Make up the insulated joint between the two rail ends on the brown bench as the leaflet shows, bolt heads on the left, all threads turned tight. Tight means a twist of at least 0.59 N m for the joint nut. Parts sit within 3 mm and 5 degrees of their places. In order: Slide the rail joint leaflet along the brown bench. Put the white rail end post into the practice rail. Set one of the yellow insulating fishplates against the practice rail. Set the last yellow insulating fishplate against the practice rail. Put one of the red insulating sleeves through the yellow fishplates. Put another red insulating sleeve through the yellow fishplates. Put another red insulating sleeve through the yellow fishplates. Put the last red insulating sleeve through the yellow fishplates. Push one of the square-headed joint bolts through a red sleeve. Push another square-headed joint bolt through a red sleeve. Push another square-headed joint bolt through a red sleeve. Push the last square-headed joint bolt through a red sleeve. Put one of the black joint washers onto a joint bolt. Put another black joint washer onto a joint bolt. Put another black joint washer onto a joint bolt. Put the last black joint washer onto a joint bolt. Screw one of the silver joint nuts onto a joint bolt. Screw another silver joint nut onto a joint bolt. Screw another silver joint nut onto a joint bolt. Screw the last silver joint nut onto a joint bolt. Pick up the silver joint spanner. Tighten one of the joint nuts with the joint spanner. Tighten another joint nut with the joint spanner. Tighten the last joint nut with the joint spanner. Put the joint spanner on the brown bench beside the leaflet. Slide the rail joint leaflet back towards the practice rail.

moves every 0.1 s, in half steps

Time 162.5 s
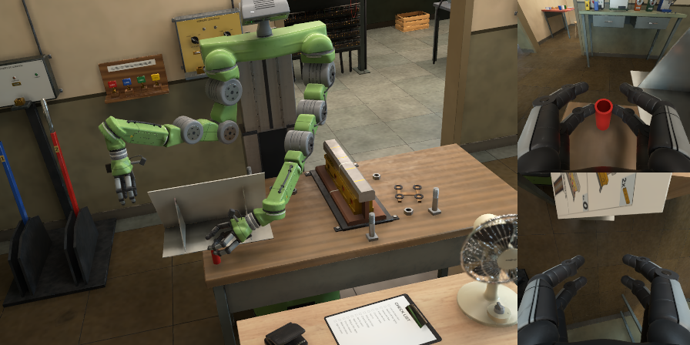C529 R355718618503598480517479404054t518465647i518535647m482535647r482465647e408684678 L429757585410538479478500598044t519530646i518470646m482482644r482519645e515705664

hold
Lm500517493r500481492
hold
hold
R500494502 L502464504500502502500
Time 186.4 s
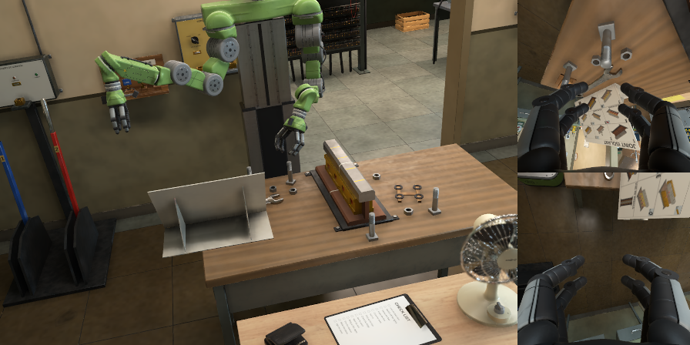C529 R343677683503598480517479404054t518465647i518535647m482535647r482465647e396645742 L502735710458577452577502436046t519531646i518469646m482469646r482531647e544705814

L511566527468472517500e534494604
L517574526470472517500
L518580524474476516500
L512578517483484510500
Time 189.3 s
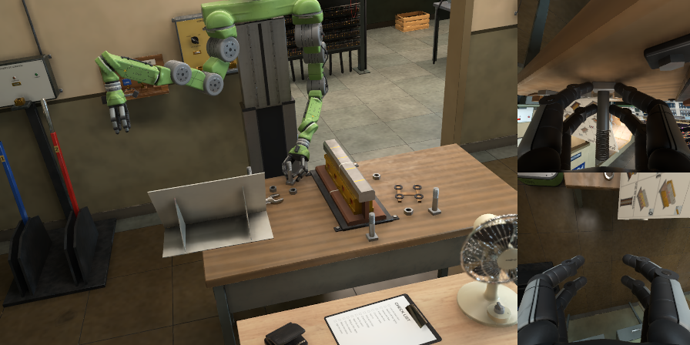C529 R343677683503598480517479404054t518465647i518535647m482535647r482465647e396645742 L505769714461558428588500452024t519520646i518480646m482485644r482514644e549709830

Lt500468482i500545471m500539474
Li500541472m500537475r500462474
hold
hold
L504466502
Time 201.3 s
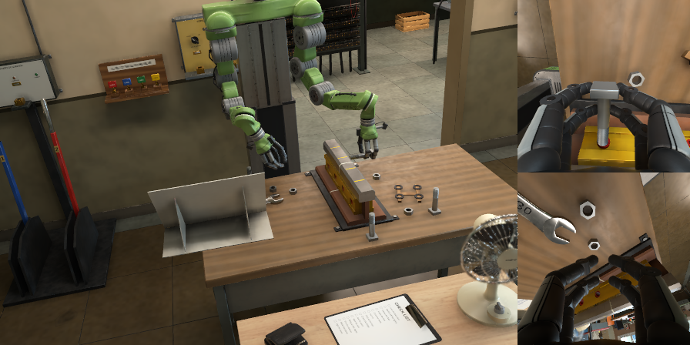C529 R496743697549587499536481591014t518485647i518515647m482515647r482485647e446704771 L590755721500600501519501402029t519523646i518478646m482487643r482514644e550702785

R598550544476444479500 L486508499
R600550544480448482500 L488508499
R602550542482454484500 L490504499
R603548536483462488500 L492504501
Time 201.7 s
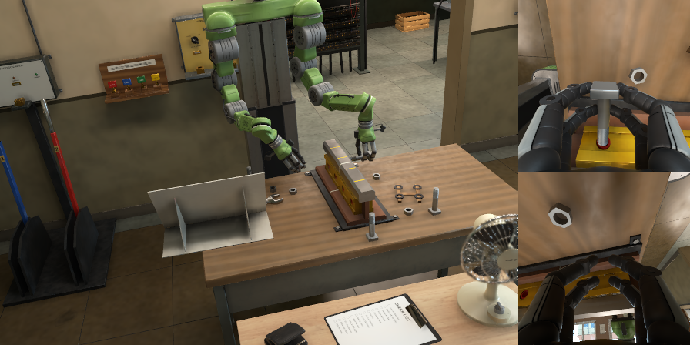C529 R517754706558581507497493600014t518485647i518515647m482515647r482485647e449709772 L588757720500600501519501402029t519523646i518478646m482487643r482514644e549703785

R601544530485470490500 L494504501
R588532523491484493500 L494504501
R569520515 L494502501
R537506508 Lt500464480m500533480r500466480
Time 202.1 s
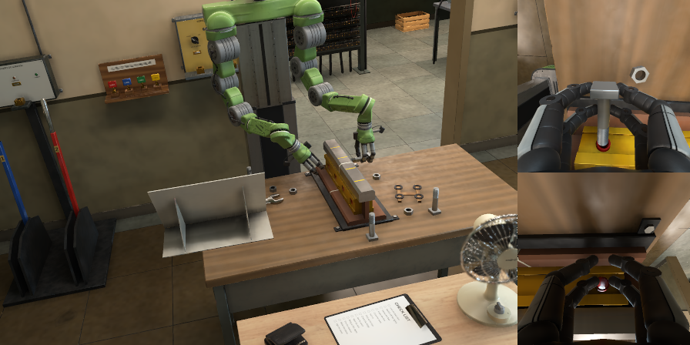C529 R536761711560579510483500598014t518485647i518515647m482515647r482485647e454711768 L587759720500600501519501402029t519523646i518478646m482487643r482514644e549703786

hold
R498498500
hold
hold
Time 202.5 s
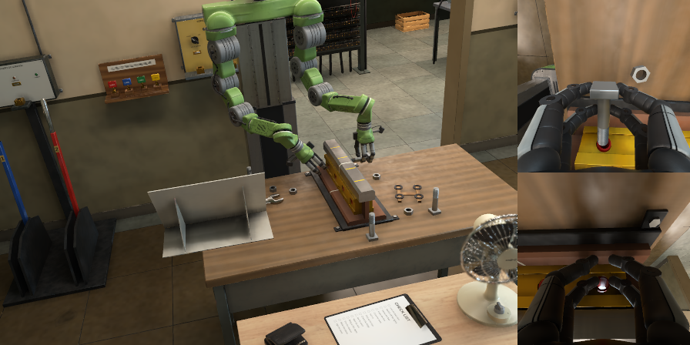C529 R537761712560579510483500599014t518485647i518515647m482515647r482485647e454711768 L587759720500600501519501402029t519523646i518478646m482487643r482514644e549703786

R498498500 L498496500
hold
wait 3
R496498502
R494500499 L496498504i500548466m500533481
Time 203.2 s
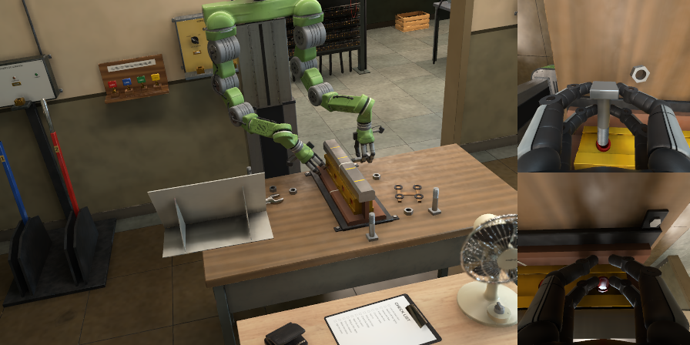C529 R537761711560579510484500599014t518485647i518515647m482515647r482485647e454711768 L587759720500600501519501402029t519523646i518478646m482487643r482514644e549703786

R494500499
L496496502
hold
hold
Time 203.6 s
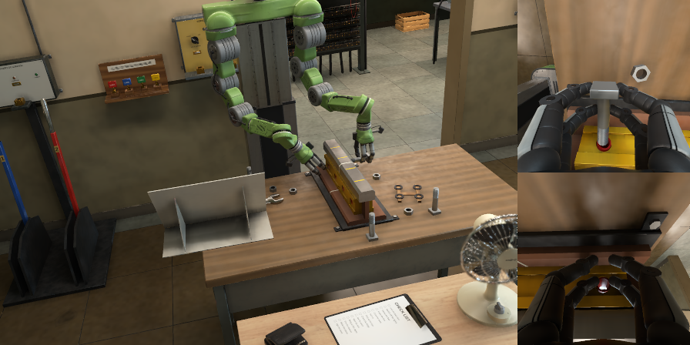C529 R537761711560579510484500599014t518485647i518515647m482515647r482485647e454711768 L586759720500600501519501402029t519523646i518478646m482487644r482514644e548703786

R504498500500498498500 L492498497498502498500
R510498499502498498500 L485498492499504494500
R510498499 L481498492
R508498501 L480496496500502498500
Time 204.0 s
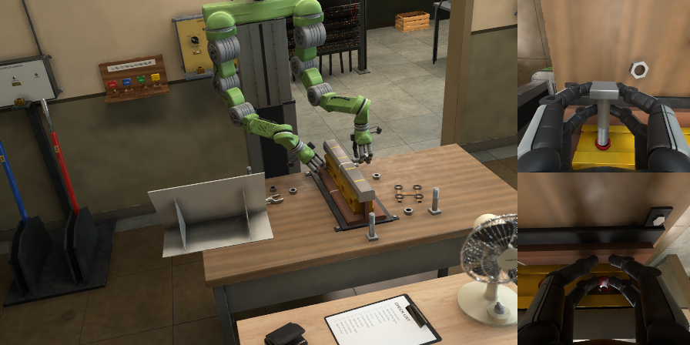C529 R539761711561579511483499598014t518485647i518515647m482515647r482485647e455710767 L584759718503600501518500402029t519523646i518478646m482487644r482514644e547704786

R504500502 L480496498r500466481
L478496498
L476496498
L472496497
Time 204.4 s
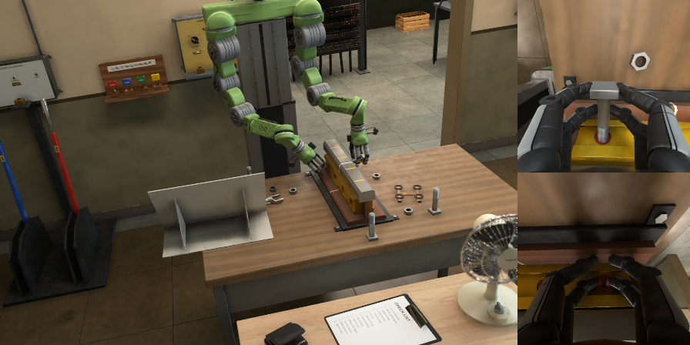C529 R539761711561579511483499598014t518485647i518515647m482515647r482485647e455710766 L580759718503600501517500401029t519523646i518478646m482486644r482514644e546704787

L468496497
L468496497
L468496497
L472498497500500502500
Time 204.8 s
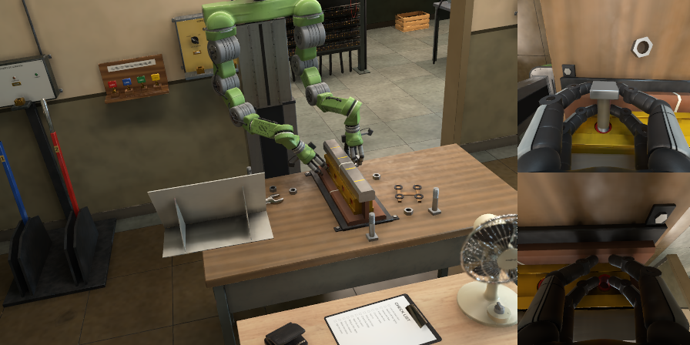C529 R539761711561579511483499598014t518485647i518515647m482515647r482485647e455710766 L574759717503600501517500401029t519523646i518478646m482486644r482514644e545703788

L482502500499500510500
L492504501496500516500
L500500502497500512500
hold
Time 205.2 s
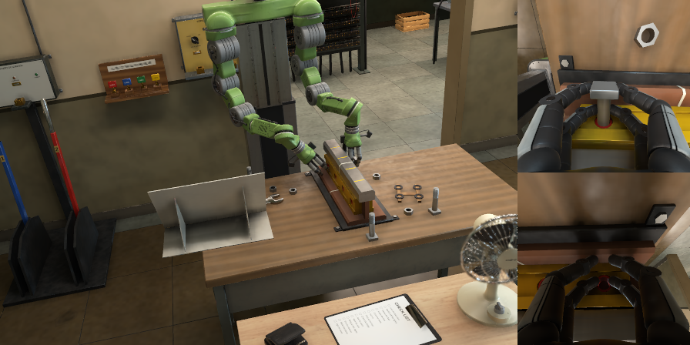C529 R539761711561579511483499598014t518485647i518515647m482515647r482485647e455710766 L572760716496600500517500401029t519523646i518478646m482486644r482514644e545703788

L500496502
hold
L498498502t500471486i500539476m500526487r500474487
Lt500490497i500515495m500509497r500490497
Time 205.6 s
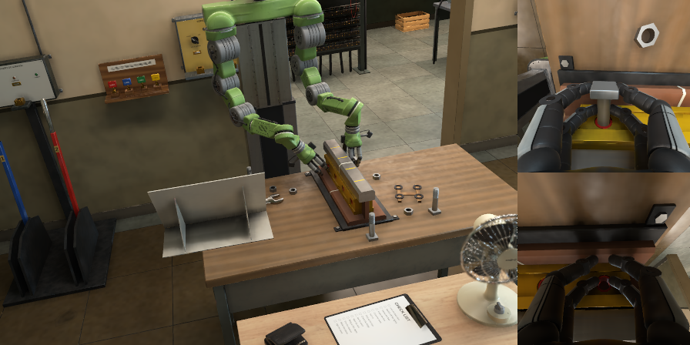C529 R539761711561579511483499598014t518485647i518515647m482515647r482485647e455710766 L572760716496600500517500401029t519523646i518478646m482486644r482514645e545703788

Lt500501500i500500501m500500501r500501500
Lt500501500i500499500m500499500
Lt500501500i500499500m500499500r500501500
Lt500501499i500499499m500499499r500501499
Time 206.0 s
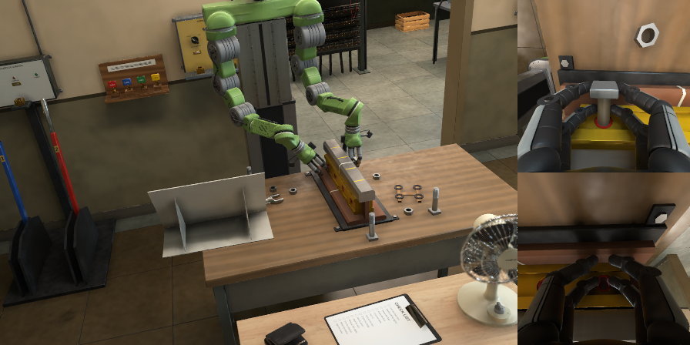C529 R539761711561579511483499598014t518485647i518515647m482515647r482485647e455710766 L572760716496600500517500401034t519525646i518475647m482484645r482517645e546703788

Lt500505500i500496500m500493500r500507500
Lt500511500i500491500m500484501r500517500
Lt500509500i500492500r500515501
Lt500503501i500495500m500490501
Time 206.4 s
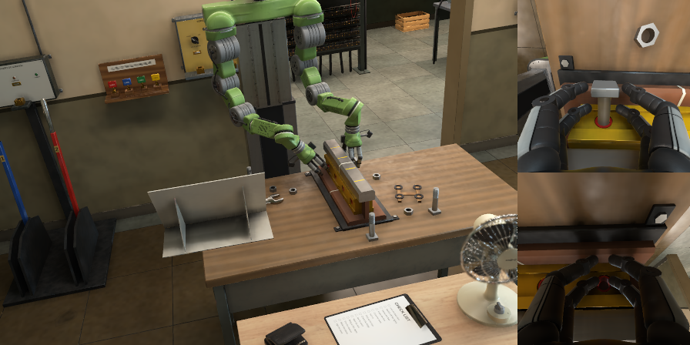C529 R539761711561579511483499598014t518485647i518515647m482515647r482485647e455710766 L572760716496600500517500401050t519535646i518468646m482471646r482530646e546703788

L502500502500500502500r500503501
L514504503496500520500m500498501
L526508505494500542500
L536508506491500553500
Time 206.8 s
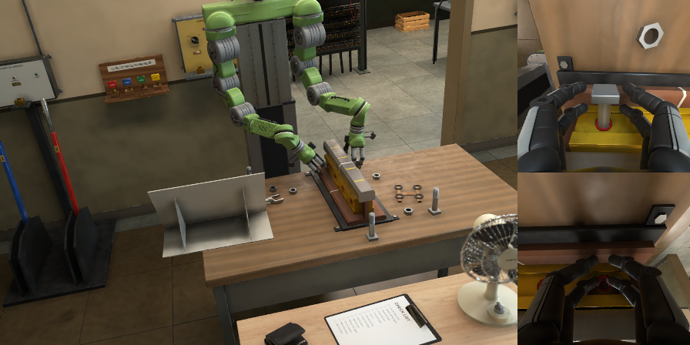C529 R539761711561579511483500598014t518485647i518515647m482515647r482485647e455710766 L574761717482598498517501401051t519534647i518467646m482467647r482533647e548703786

L537508508488500555500
L535508508489500553500
L531508507491500547500
L520502504495500528500
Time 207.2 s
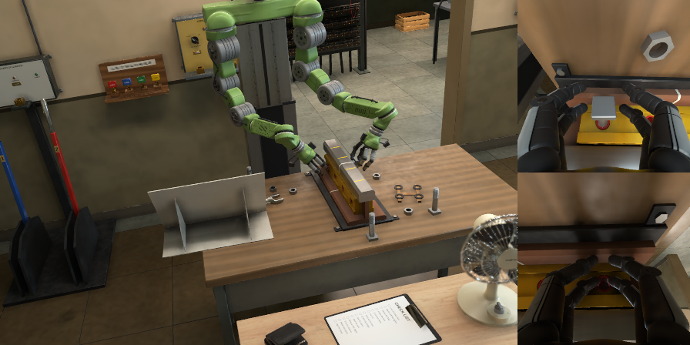C529 R539761711561579511483499599014t518485647i518515647m482515647r482485647e455710766 L581763717447584491517500401051t519534647i518467646m482467647r482533647e561700779

L506498503497500510500
hold
hold
hold
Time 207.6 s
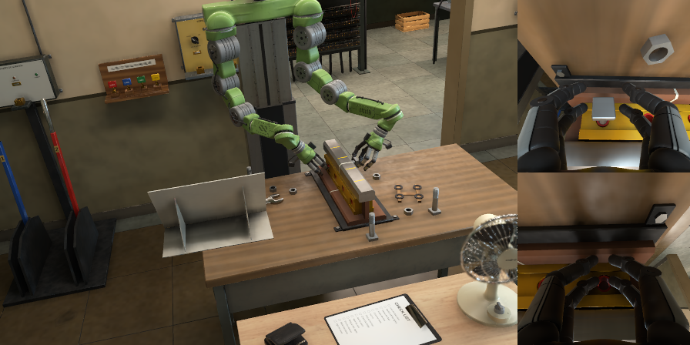C529 R539761711561579511483500598014t518485647i518515647m482515647r482485647e455710766 L581763718443582490517499401051t519534647i518467646m482467647r482533647e563699778

hold
L500500502
hold
Lm500512501r500488501
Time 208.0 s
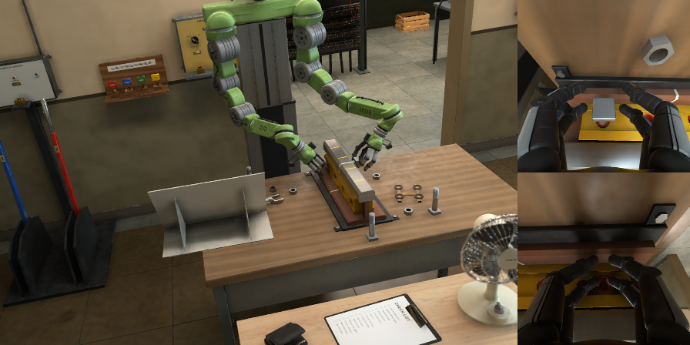C529 R539762711561579511483499598014t518485647i518515647m482515647r482485647e455710766 L582763718443582490517499401051t519534647i518467646m482467647r482533647e563699778

Lm500520495r500481495
Lm500520495r500481495
Lm500519494r500481494
Lm500519493r500481493
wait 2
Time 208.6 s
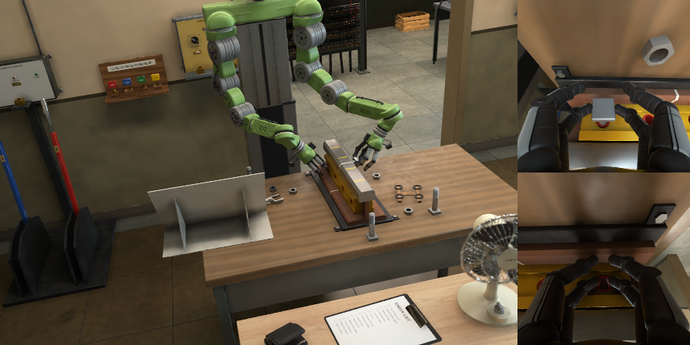C529 R539761711561579511483499598014t518485647i518515647m482515647r482485647e455710766 L582763718443582490517500401051t519534647i518467646m482477646r482523646e563700778

hold
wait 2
L488492501498500500500
L476486500496500500500
L466488499496500500500
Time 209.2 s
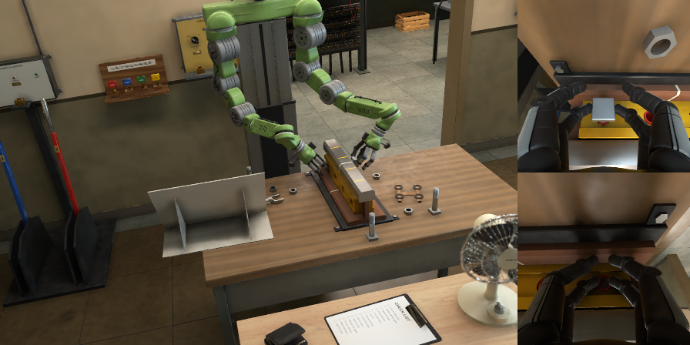C529 R539762711561579511483499598014t518485647i518515647m482515647r482485647e455710766 L579762717444582489517498401051t519534647i518467646m482477646r482523645e561700779

L464492496
L464494494
L470494495
L480496498
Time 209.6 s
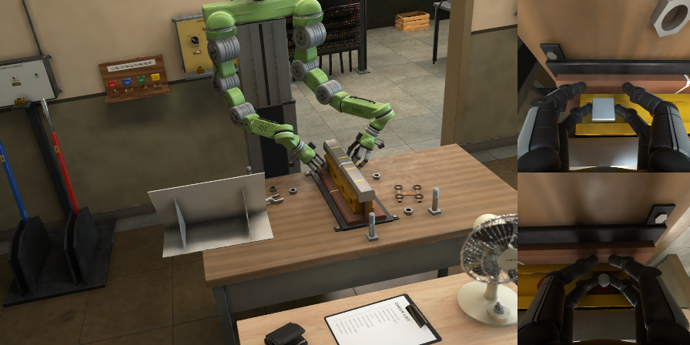C529 R539761711561579511483499598014t518485647i518515647m482516647r482483647e455710766 L573761716444582488517497401051t519534647i518467646m482477646r482523645e557700781

Rr500502500 L490498501
Rm500498499r500502499
Rr500503499
hold
Rm500497499
Rr500504499
hold
Rt500497500i500503500m500500499r500501499 L496498502
Rr500500499 L490498501
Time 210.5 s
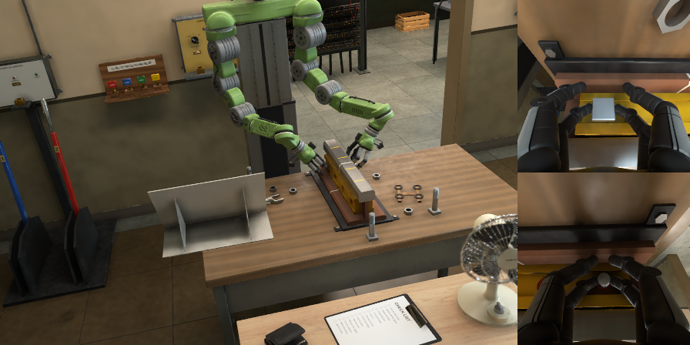C529 R539761711561579511483499599015t518484647i518515647m482516647r482484647e455710766 L572761716444582488517497401051t519534647i518467646m482477646r482523645e557700781

Rm500501500 L486498499
L488496499
Rr500499500
Rm500501500
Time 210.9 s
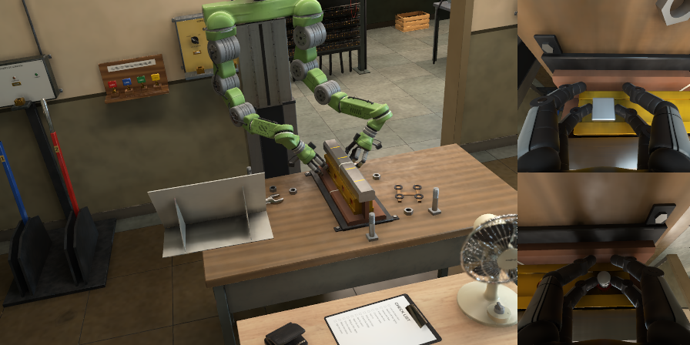C529 R539761711561579511483499598019t518482647i518518647m482517646r482483646e455710766 L570761716444582488517497401051t519534647i518467646m482477646r482523645e556701782

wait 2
L498498502m500510497r500490497
Lm500501500r500499500
Lt500501500i500499500m500499500r500501500
L498498502t500502500i500498500m500499500r500501500
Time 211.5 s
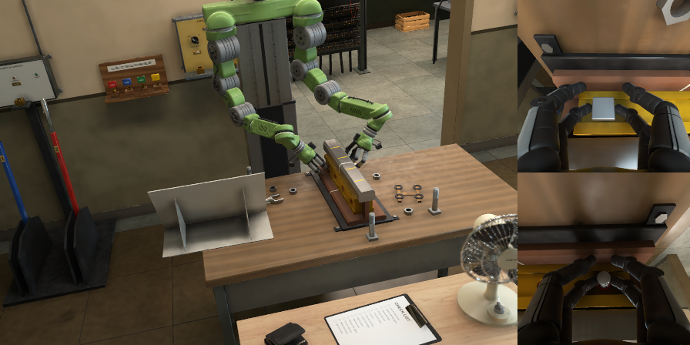C529 R539761711561579511483499598019t518482647i518518647m482518646r482482646e455710766 L570761716444582488517497401051t519534647i518467646m482475646r482524646e556701782

Lt500503500i500497500m500498500r500502500
Lt500503500i500496500m500498500r500502500
Lt500501500i500499500
Lt500499500i500501500m500494500r500507500
L510498503m500492500r500507500
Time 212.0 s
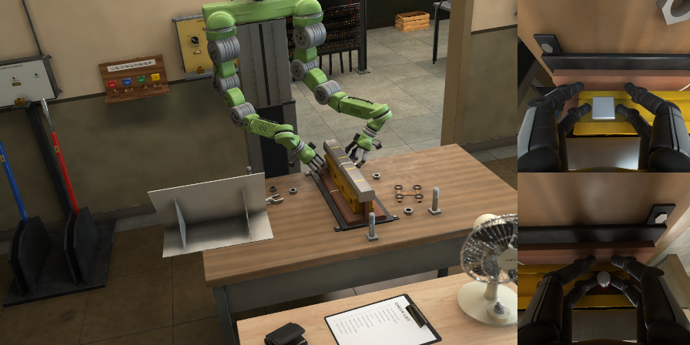C529 R539761711561579511483499598019t518482647i518518647m482518646r482482646e455710766 L570761716443582488517497401057t519537647i518464646m482472646r482528646e556701782

L527496507r500506500
L531494507
Lr500502501
L504498502
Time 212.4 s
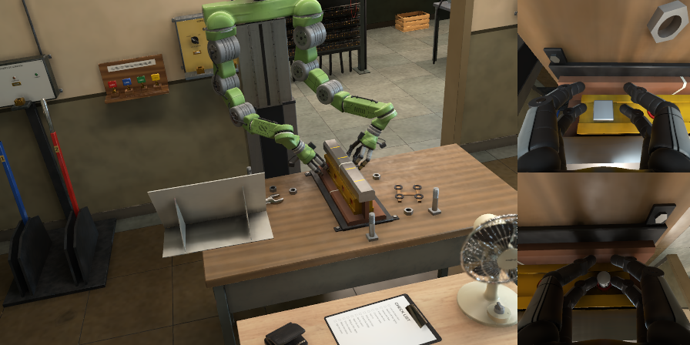C529 R539761711561579511483499598019t518482647i518518647m482518646r482482646e455710766 L575760717443582488517497401055t519536647i518465646m482466646r482534646e558700781

hold
hold
R466492497 Lt500498500r500499500
R433486487500502500500 Lt500491498i500512498m500512498r500487497
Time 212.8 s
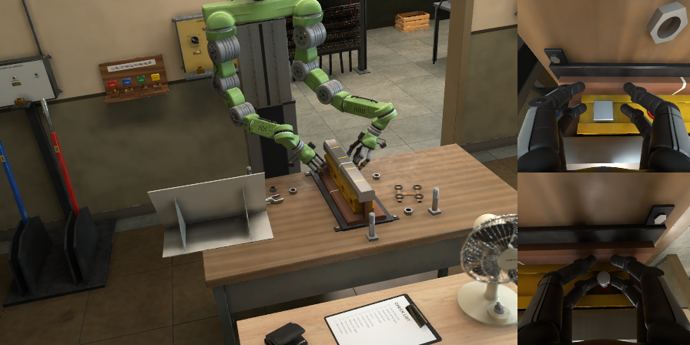C529 R537761711561579511483500598019t518482647i518518647m482518646r482482646e455710767 L575761717443582488517497401054t519535647i518465646m482465646r482535647e558700780

R406480472509518507500 Lt500498500i500502500m500502500r500497500
R396472459519536514500 Lt500494499i500508499m500508499r500492499
R392468451526556521500 Lt500501501i500498501m500498501r500503501
R396468451530568525500 L500494500m500498501
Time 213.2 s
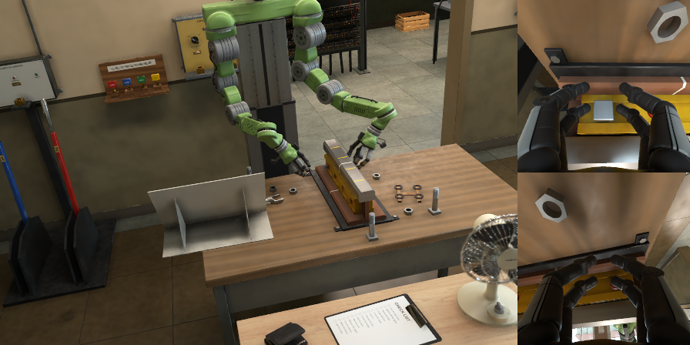C529 R517756703557582506506488599020t518482647i518518647m482518646r482482646e450709769 L575760717443582488517497401041t519529646i518472646m482472646r482527646e558700780

R404470454532574525500 L506476499500498500500
R412472457530576525500 L512450497498498500500
R416474459526578523500 L500422484496494502500
R417474462522580520500 L479402468494490503500
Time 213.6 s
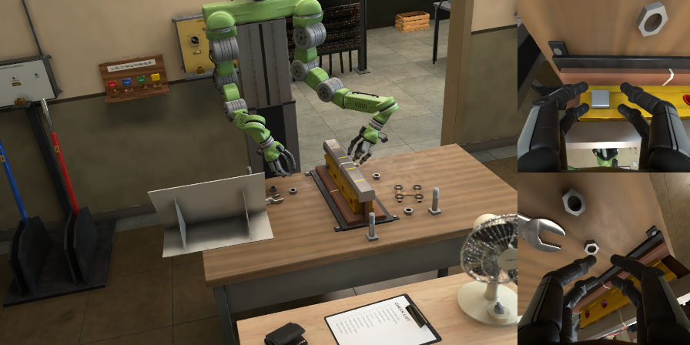C529 R499751694543590498557475578020t518482647i518518647m482518646r482482646e448705768 L577751715444581486519496402046t519531647i518469646m482469647r482530647e559696780

R419476464518582518500 L466394456495488506500
R421476464517582516500 L465394452495488508500
R421476462515582514500 L457400451499490512500
R419474462511582513500 L442408456501494514500
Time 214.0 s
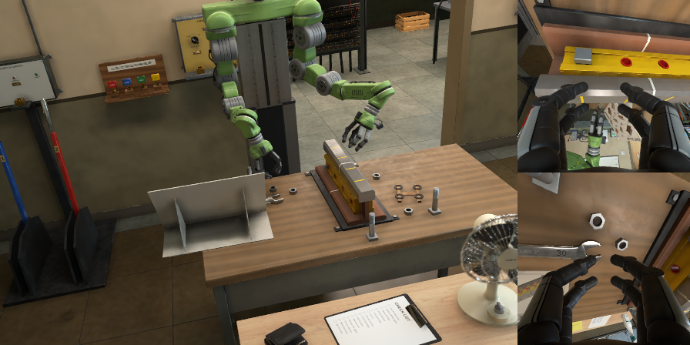C529 R482746685529595488592476531020t518482647i518518647m482518646r482482646e447701767 L569730705442578479527494404046t519531647i518469646m482469647r482531647e558688779

R417474462507584511500 L421424462503500514500e490478483
R412472459503584508500 L403444468503506514500e483494486
R404470456501582506500e497490492 L390466477503512514500e477500488
R402468454497576506500 L383482482501516514500e475504491
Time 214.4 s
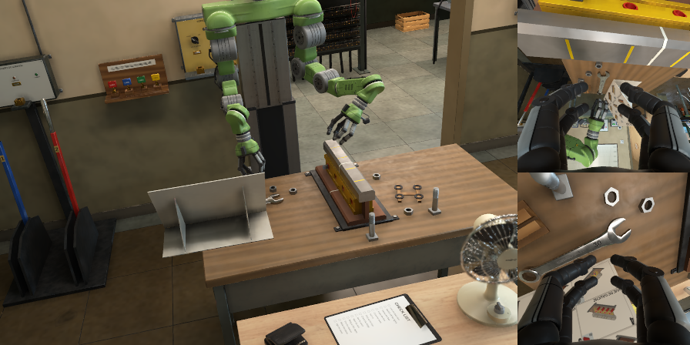C529 R464741676514597479594481473020t518482647i518518647m482518646r482482646e446697764 L551718698434573482525499403046t519531647i518469646m482469647r482531647e554684776

R414476459498560504500 L378492492499520512500e472510495
R433480467498540504500 L378494498495520512500e472512501
R464486482498520502500 L379496504495518514500e471512507
R486494497 L379496508495514514500
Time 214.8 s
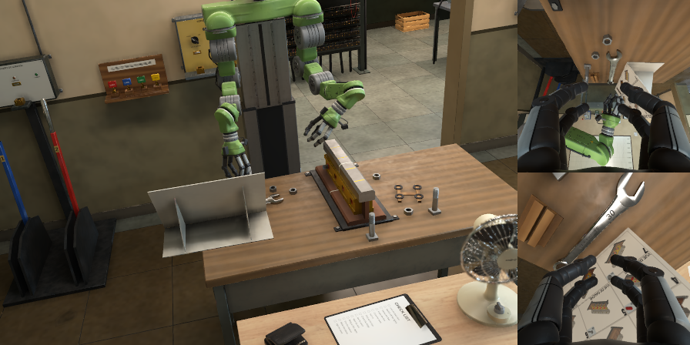C529 R450737669505597475582482445020t518482647i518518647m482518646r482482646e444696760 L526716697427567490512499401046t519531647i518469646m482469647r482531647e548686776

L378496514495510514500
R502498504 L380498516493506513500
L380500516495502514500
L380506514495502512500
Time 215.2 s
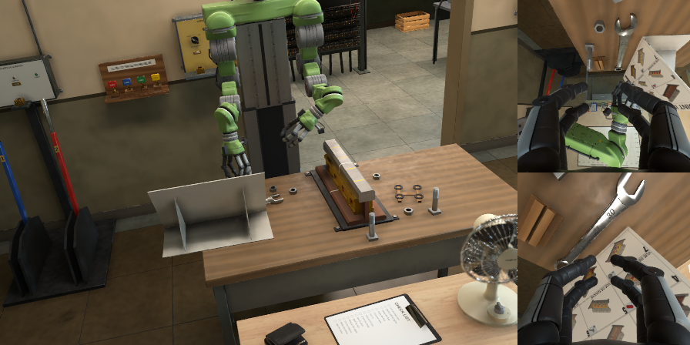C529 R450737669505597475582482445020t518482647i518518647m482518646r482482646e444696760 L501716699421561492507496400046t519531647i518469646m482469647r482531647e543691780

L384518514497502508500
L390538517497502506500
L403562520500502504500
L419584524500504502500
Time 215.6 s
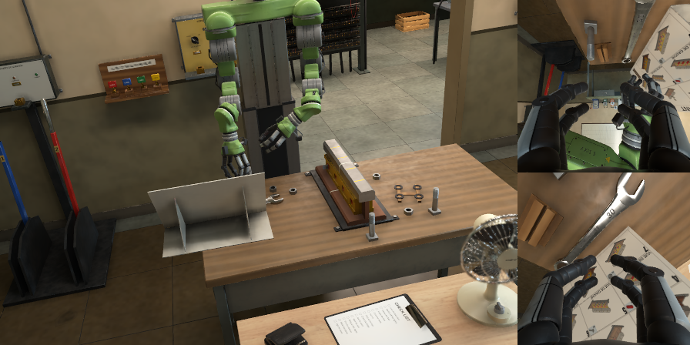C529 R450737669505597475582482445020t518482647i518518647m482518646r482482646e444696760 L480721702418557493506495400046t519531647i518469646m482469647r482531647e539696783

L437598526502506500500
L449608527502506500500
L455612524504504500500
L462612518504502500500
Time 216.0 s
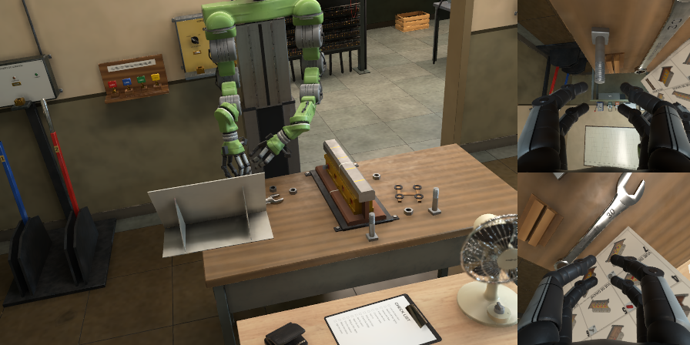C529 R450737669505597475582482445020t518482647i518518647m482518646r482482646e444696760 L466743707418557499501499400046t519531647i518469646m482469647r482531647e536702783

L475596512
L489576507
L500542504
L504516502
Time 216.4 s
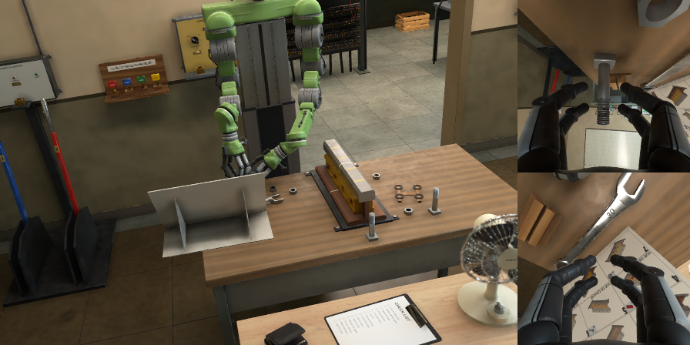C529 R450737669505597475582482445020t518482647i518518647m482518646r482482646e444696760 L462759708418557500500500400046t519531647i518469646m482469647r482531647e535705781

hold
L502500502
hold
hold
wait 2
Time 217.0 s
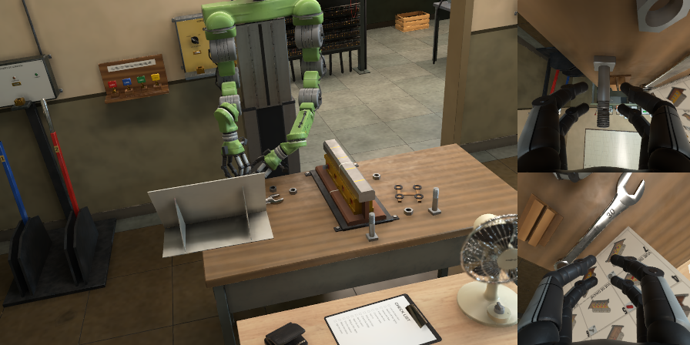C529 R450737669505597475582482445020t518482647i518518647m482518646r482482646e444696760 L462759708418557499501500400046t519531647i518469646m482469647r482531647e535706781

R504498502 L504500502
hold
hold
hold
